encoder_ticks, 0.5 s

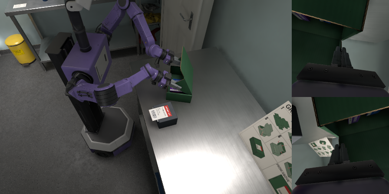R joints 125 29 57 111 -114 -78 128, 623 -95 1025, 90 -6 -43, 9 100 3, 6. L joints 147 12 31 113 -118 -51 140, 626 117 1024, 90 4 -43, -6 100 -3, 6. Torso joints 677. Base. Camera 567 -845 1891, -12 60 -80, 99 16 -2
3467,2376,2699,3315,748,1165,3507,6,3720,2187,2402,3337,709,1467,3645,6,677,0,0,2048

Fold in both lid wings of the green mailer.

3418,2370,2660,3372,566,1057,3692,0,3640,2200,2410,3391,551,1248,3878,0,677,0,0,2048
